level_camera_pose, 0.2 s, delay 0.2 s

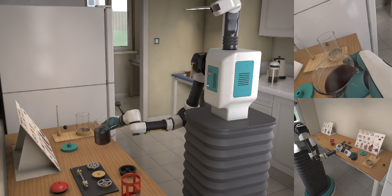R -249 592 1553, -81 58 -11, -13 0 99, 89, tips 11 -6 124, 21 101 126, 4 95 126, -13 94 122, -28 95 107. Base. Camera 686, 0 26 97, 100 -1 0
R438648638419558489487500599089t500500500i500500500m500500500r500500500l500500500 B500500500

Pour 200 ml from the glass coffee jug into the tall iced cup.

R438638638419557489487500599075t509535502i500482503m500497500r500499500
